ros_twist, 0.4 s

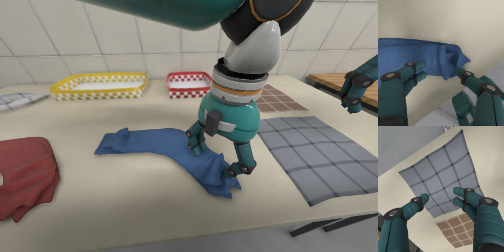R 397 -345 928, 0 -1 -100, 33 94 -1, 45, tips 0 -31 145, 12 31 147, -12 30 146. L 349 -51 831, 4 4 -100, -71 -70 -5, 56, tips 0 37 145, 12 -35 146, -12 -36 146. Base. Head 0 40. Camera 193 0 1049, 77 0 -64, 0 -100 0

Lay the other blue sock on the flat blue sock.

right_twist: {linear: {x: 0.000, y: 0.000, z: 0.000}, angular: {x: 0.00, y: 0.00, z: 0.00}}
right_gripper: {position: 0.045}
right_thumb: {thumb_x: 0.000, thumb_y: 0.000, thumb_z: 0.000}
right_index: {index_x: 0.000, index_y: 0.000, index_z: 0.000}
right_middle: {middle_x: 0.000, middle_y: 0.000, middle_z: 0.000}
left_twist: {linear: {x: -0.002, y: -0.002, z: -0.037}, angular: {x: 0.00, y: 0.00, z: 0.00}}
left_gripper: {position: 0.058}
left_thumb: {thumb_x: 0.000, thumb_y: 0.000, thumb_z: 0.000}
left_index: {index_x: 0.000, index_y: 0.000, index_z: 0.000}
left_middle: {middle_x: 0.000, middle_y: 0.000, middle_z: 0.000}
cmd_vel: {linear: {x: 0.000, y: 0.000}, angular: {z: 0.000}}
head: {pan: 0.00, tilt: 0.00}
